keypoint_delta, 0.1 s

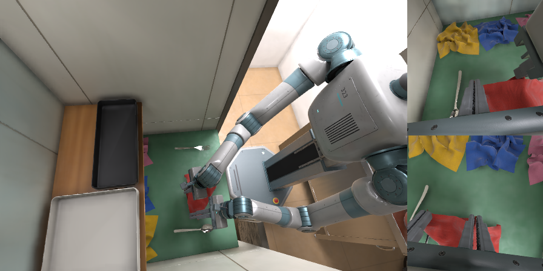R 32 983 144, -30 95 -6, -21 0 98, 7. L 65 984 28, -70 71 -10, -14 0 99, 2. Base. Camera 1850, 11 91 40, 99 -12 0

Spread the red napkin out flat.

R501499503497501506500500497 L500499500500501504501501495
